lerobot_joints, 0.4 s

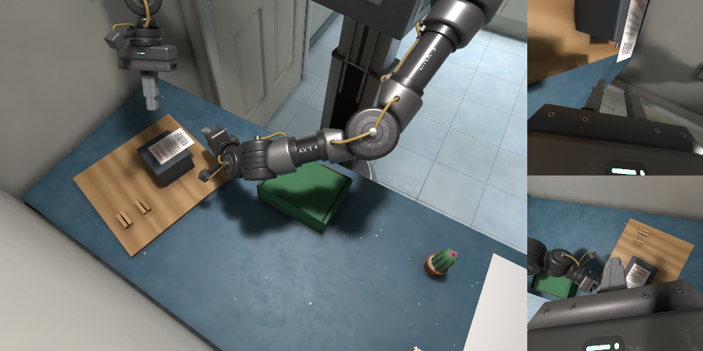R joints 88 33 -78 103 -72 -18 -59, 623 -136 326, 47 32 -82, 56 -83 0, 0. L joints 58 6 -79 57 -44 24 -58, 521 -124 108, -18 -87 -46, -9 -45 89, 35. Torso joints 894. Base. Camera 816 393 857, -35 -36 -86, -66 75 -4
{"right_j1.pos": 88.4, "right_j2.pos": 33.1, "right_j3.pos": -77.8, "right_j4.pos": 102.7, "right_j5.pos": -71.8, "right_j6.pos": -18.1, "right_j7.pos": -58.9, "right_grip.pos": 0, "left_j1.pos": 57.7, "left_j2.pos": 5.8, "left_j3.pos": -79.4, "left_j4.pos": 57.2, "left_j5.pos": -44.5, "left_j6.pos": 24.4, "left_j7.pos": -58.3, "left_grip.pos": 32, "t1.pos": 894.0, "forward.pos": 0.0, "left.pos": 0.0, "turn_left.pos": 0.0}

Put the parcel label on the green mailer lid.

{"right_j1.pos": 88.5, "right_j2.pos": 33.2, "right_j3.pos": -77.7, "right_j4.pos": 103.4, "right_j5.pos": -72.0, "right_j6.pos": -18.3, "right_j7.pos": -58.4, "right_grip.pos": 2, "left_j1.pos": 57.6, "left_j2.pos": 6.2, "left_j3.pos": -79.1, "left_j4.pos": 58.2, "left_j5.pos": -44.4, "left_j6.pos": 23.8, "left_j7.pos": -58.1, "left_grip.pos": 32, "t1.pos": 893.9, "forward.pos": 0.0, "left.pos": 0.0, "turn_left.pos": -0.2}
